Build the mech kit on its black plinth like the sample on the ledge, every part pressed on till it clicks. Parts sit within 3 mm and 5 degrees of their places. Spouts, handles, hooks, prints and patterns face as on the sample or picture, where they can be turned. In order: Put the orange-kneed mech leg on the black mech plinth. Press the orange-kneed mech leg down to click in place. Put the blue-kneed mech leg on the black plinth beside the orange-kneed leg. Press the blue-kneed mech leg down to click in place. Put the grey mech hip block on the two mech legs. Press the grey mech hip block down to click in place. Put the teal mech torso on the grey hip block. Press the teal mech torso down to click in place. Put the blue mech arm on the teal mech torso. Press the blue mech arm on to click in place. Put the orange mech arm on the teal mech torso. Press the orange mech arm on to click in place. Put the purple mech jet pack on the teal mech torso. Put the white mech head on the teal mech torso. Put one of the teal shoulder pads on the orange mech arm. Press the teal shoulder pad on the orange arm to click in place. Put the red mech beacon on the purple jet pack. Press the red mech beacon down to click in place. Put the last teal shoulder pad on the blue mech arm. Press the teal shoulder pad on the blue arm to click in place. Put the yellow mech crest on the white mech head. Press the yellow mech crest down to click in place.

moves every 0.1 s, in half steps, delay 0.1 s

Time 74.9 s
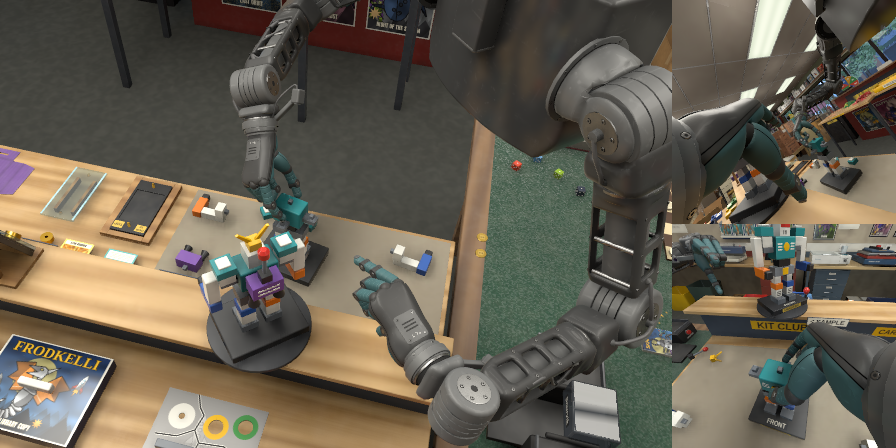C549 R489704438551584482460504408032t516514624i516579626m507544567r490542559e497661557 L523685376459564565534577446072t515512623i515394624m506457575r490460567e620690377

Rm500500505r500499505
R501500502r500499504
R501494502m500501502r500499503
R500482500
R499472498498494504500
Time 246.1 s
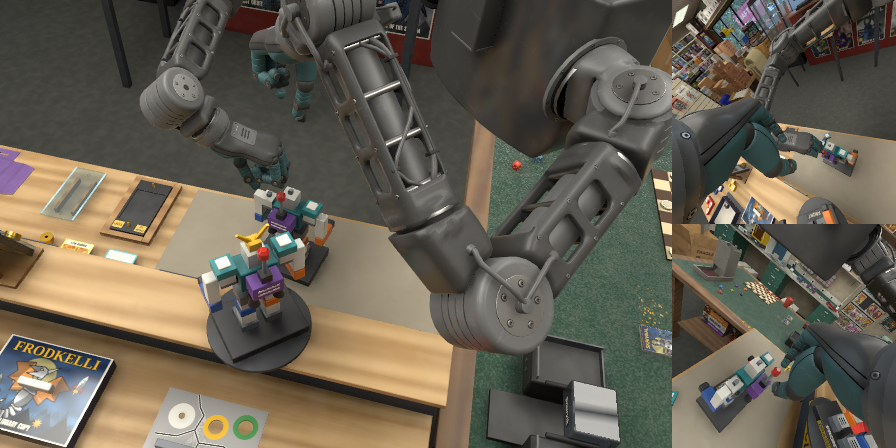C549 R480682431517599500599483497015t515525624i515568625m507543574r490540566e462627513 L491623411499600500553500415019t515477624i515430625m506456574r490460566e548630336

hold
hold
R497512501
R493526503
R496526502
R499516502
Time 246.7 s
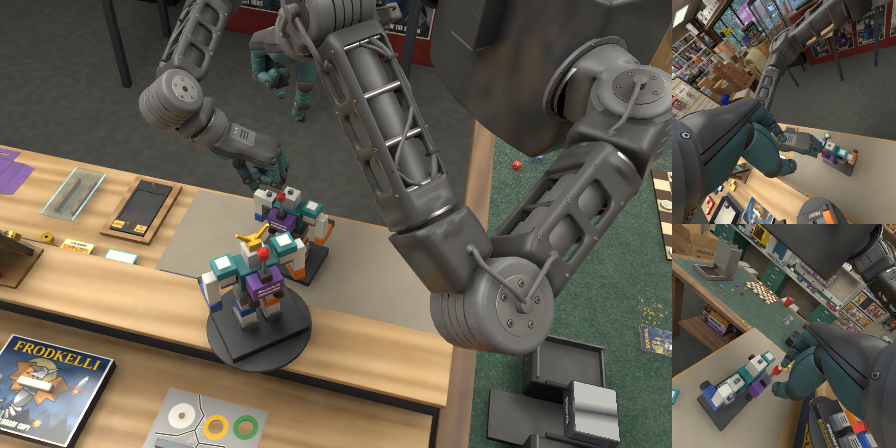C549 R480684431517599500598483497015t515525624i515568625m507543574r490540566e462627513 L491623411499600500553500415019t515477624i515430625m506456574r490460566e548630336

R501508498
R503508499
R504508500i500501500
hold
hold
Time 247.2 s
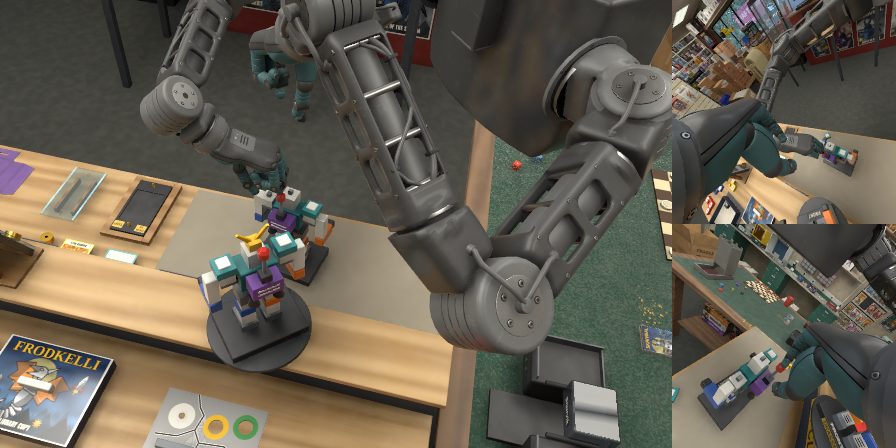C549 R480686431517598500598483497015t515525624i515567625m507543574r490540566e462628513 L491623411499600500553500415019t515477624i515430625m506456574r490460566e548630336

hold
R503508502i500502501
R503510502
R503512502
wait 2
R503510502i500503501
R503508502i499503501
R502502501
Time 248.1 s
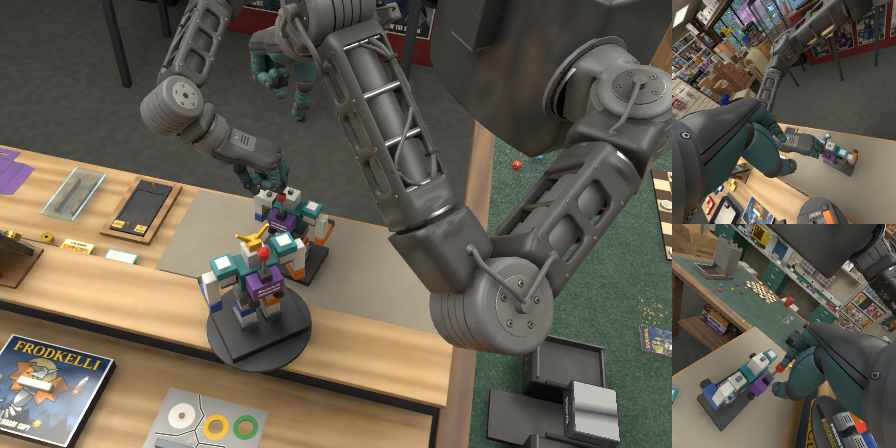C549 R480686431518598500598482497015t515525624i515568625m507543574r490540566e462629513 L491623411499600500553500415019t515477624i515430625m506456574r490460566e548630336

R501496498
R501490498
R501484498i501500500
R500478500i500499499
R500476500i500498499
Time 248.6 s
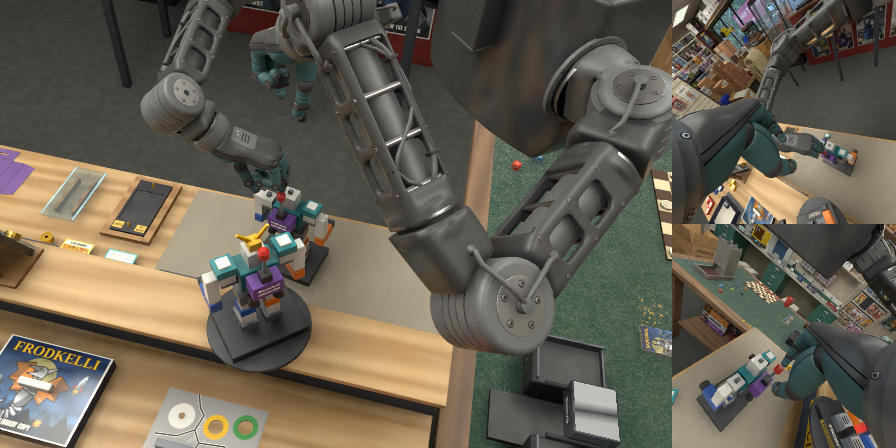C549 R480684431517599500598483497017t515525624i515570626m507543574r490540566e462628513 L491623411499600500553500415019t515477624i515430625m506456574r490460566e548630336

R500484500
hold
hold
hold
R500500500 Le512474484
Le522450472
